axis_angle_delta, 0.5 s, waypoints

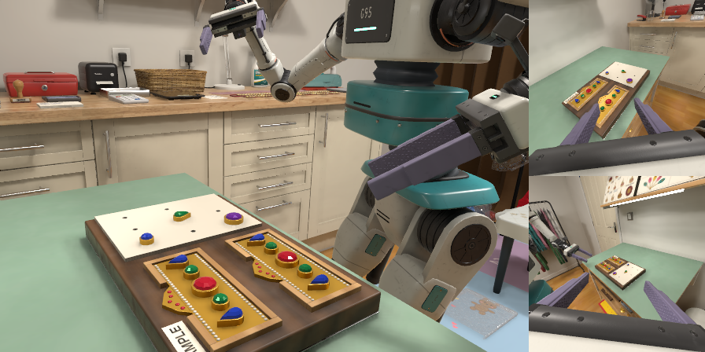R 412 -151 327, 22 90 -39, 89 -35 -30, 128. L 310 399 156, 73 -39 -56, -47 -88 0, 80. Base. Camera 572 832 300, -24 -93 -29, -97 24 3

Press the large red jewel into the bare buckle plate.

done
